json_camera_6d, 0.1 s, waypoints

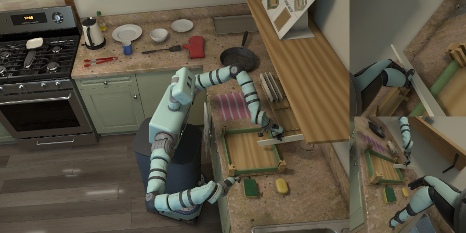R 257 331 1382, 24 52 82, 74 -64 19, 81, tips 13 -10 103, 18 89 104, 3 90 105. L 580 120 1666, 24 64 73, -97 8 25, 0, tips 34 -53 92, 16 -35 99, 4 -34 96. Base. Camera 2421, -7 -65 -76
{"right": {"position": [0.257, 0.331, 1.382], "rotation": [-0.627, -0.564, 0.537, 0.742, -0.642, 0.193], "gripper": 0.081, "thumb": [0.013, -0.010, 0.103], "index": [0.018, 0.089, 0.104], "middle": [0.003, 0.090, 0.105]}, "left": {"position": [0.580, 0.120, 1.666], "rotation": [-0.097, 0.764, -0.638, -0.966, 0.082, 0.245], "gripper": 0.000, "thumb": [0.034, -0.053, 0.092], "index": [0.016, -0.035, 0.099], "middle": [0.004, -0.034, 0.096]}, "base": [0.000, 0.000, 0.000]}

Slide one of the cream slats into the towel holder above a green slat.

{"right": {"position": [0.257, 0.331, 1.383], "rotation": [-0.627, -0.564, 0.538, 0.742, -0.642, 0.193], "gripper": 0.081, "thumb": [0.013, -0.010, 0.103], "index": [0.018, 0.089, 0.104], "middle": [0.003, 0.090, 0.105]}, "left": {"position": [0.580, 0.120, 1.666], "rotation": [-0.106, 0.763, -0.637, -0.959, 0.091, 0.268], "gripper": 0.000, "thumb": [0.020, -0.067, 0.084], "index": [0.015, -0.023, 0.092], "middle": [0.004, -0.036, 0.100]}, "base": [0.000, 0.001, -0.001]}
